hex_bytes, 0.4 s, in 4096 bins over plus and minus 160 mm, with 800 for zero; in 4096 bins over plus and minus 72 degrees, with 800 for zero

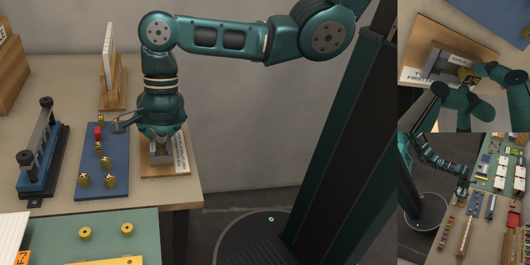R -59 438 526, -7 93 36, -14 -36 92, 35, tips 0 29 106, 21 12 153, -21 12 153. Base. Camera 487, 4 62 78, 100 -6 0

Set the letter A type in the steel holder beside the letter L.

80180E7DD800800800C43800800800800800800800800800800800800
